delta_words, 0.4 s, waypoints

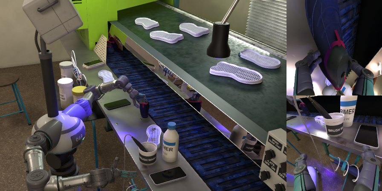R -71 904 1106, 55 38 75, 81 0 -59, 83, tips 0 -57 92, 8 56 93, -8 56 93. L 6 876 1648, 70 69 -20, 69 -72 -3, 44, tips 0 27 95, 8 -30 97, -8 -28 97. Camera 1721, 0 45 89, 100 -1 0

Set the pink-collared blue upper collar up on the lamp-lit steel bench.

R right 0t500499500i500500500m500500500 L left 71 down 16 near 22 cw 21 tipleft 4 close 15t500463482i500539484m500536485
